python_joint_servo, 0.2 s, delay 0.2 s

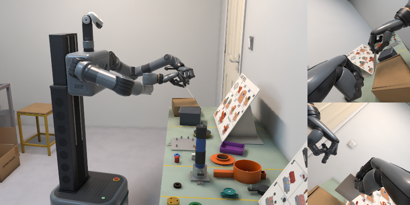R joints 73 31 -86 103 -17 -73 103, 606 133 175, 74 19 -64, 62 17 76, 0, tips 16 40 123, 24 53 124, 6 53 123, -14 42 56. L joints 15 59 2 107 96 -52 -30, 619 280 160, 37 -38 -85, -59 61 -53, 0, tips 26 -42 84, 23 -47 124, 6 -44 75, -13 -40 67. Torso joints 539. Base. Camera 867 -1695 582, -23 93 -27, 97 24 0
right.servo_j([1.266, 0.537, -1.496, 1.804, -0.291, -1.282, 1.792])
right.gripper.move(0.000)
right.move_thumb(0.016, 0.040, 0.123)
right.move_index(0.024, 0.053, 0.124)
right.move_middle(0.006, 0.053, 0.123)
right.move_ring(-0.014, 0.042, 0.056)
left.servo_j([0.268, 1.022, 0.032, 1.875, 1.669, -0.907, -0.527])
left.gripper.move(0.000)
left.move_thumb(0.026, -0.042, 0.084)
left.move_index(0.023, -0.047, 0.124)
left.move_middle(0.006, -0.044, 0.075)
left.move_ring(-0.013, -0.040, 0.067)
torso.move(0.539)
base.move(0.000, 0.000, 0.000)

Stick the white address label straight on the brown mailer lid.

right.servo_j([1.251, 0.548, -1.524, 1.785, -0.332, -1.210, 1.790])
right.move_thumb(0.016, 0.046, 0.121)
right.move_index(0.024, 0.049, 0.123)
right.move_middle(0.006, 0.050, 0.122)
right.move_ring(-0.013, 0.042, 0.057)
left.move_thumb(0.025, -0.044, 0.082)
left.move_index(0.023, -0.048, 0.124)
